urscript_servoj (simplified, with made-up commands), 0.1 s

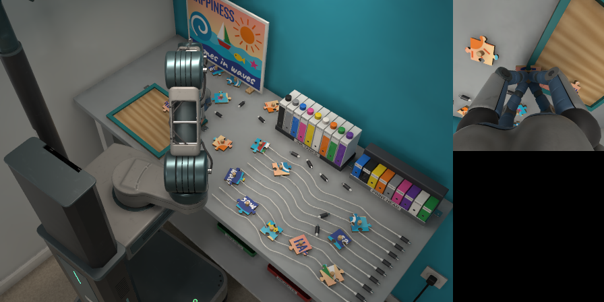R joints 73 -110 28 102 0 50 -28, 427 79 70, 0 0 -100, 43 90 0, 6, tips 0 -13 157, 13 0 157, 0 13 157, -13 0 157. Torso joints 563. Base. Camera -429 -682 1270, 51 37 -77, 60 -80 1
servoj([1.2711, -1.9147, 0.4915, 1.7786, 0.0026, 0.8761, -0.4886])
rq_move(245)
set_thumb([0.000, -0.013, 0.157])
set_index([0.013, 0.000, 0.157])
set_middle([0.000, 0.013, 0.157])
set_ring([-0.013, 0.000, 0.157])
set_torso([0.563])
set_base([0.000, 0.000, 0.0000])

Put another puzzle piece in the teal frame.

servoj([1.1278, -1.8787, 0.5612, 1.6610, -0.0092, 0.9238, -0.7209])
rq_move(255)
set_thumb([0.000, -0.004, 0.152])
set_index([-0.002, 0.000, 0.149])
set_middle([0.000, -0.002, 0.149])
set_ring([0.002, 0.000, 0.148])
set_base([0.000, 0.000, 0.0002])
